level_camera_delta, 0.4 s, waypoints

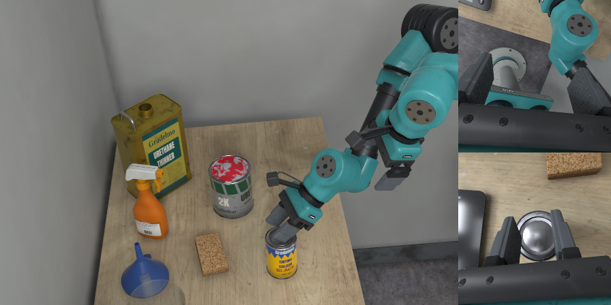R 24 1119 1049, -68 70 -19, -27 0 96, 39. L 217 869 971, -34 92 21, -17 -28 94, 94. Camera 1259, -5 65 76, 100 8 0

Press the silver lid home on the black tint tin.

R500502500500500500492
